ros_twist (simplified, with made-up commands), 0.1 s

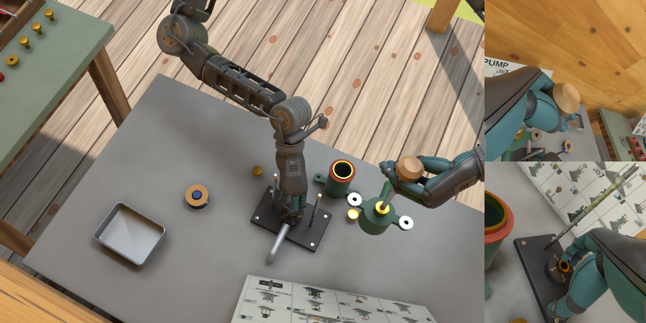R 528 71 72, 5 -9 -99, 88 47 0, 70, tips 15 4 124, 24 89 125, 7 89 125, -10 40 66. L 579 231 435, -18 -93 -32, -97 13 19, 0, tips 15 -53 119, 23 -48 123, 5 -36 118, -10 -43 56. Base. Camera 984 139 1174, -41 -17 -90, -34 94 -3

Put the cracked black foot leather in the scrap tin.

right_twist: {linear: {x: 0.068, y: 0.027, z: 0.001}, angular: {x: -0.06, y: 0.01, z: 0.05}}
right_gripper: {position: 0.069}
right_thumb: {thumb_x: 0.000, thumb_y: 0.000, thumb_z: 0.000}
right_index: {index_x: 0.000, index_y: 0.000, index_z: 0.000}
right_middle: {middle_x: 0.000, middle_y: 0.000, middle_z: 0.000}
right_ring: {ring_x: 0.000, ring_y: 0.000, ring_z: 0.000}
left_twist: {linear: {x: 0.000, y: 0.000, z: 0.000}, angular: {x: 0.00, y: 0.00, z: 0.00}}
left_gripper: {position: 0.000}
left_thumb: {thumb_x: 0.000, thumb_y: 0.000, thumb_z: 0.000}
left_index: {index_x: 0.000, index_y: 0.000, index_z: 0.000}
left_middle: {middle_x: 0.000, middle_y: 0.000, middle_z: 0.000}
left_ring: {ring_x: 0.000, ring_y: 0.000, ring_z: 0.000}
cmd_vel: {linear: {x: 0.000, y: 0.000}, angular: {z: 0.00}}
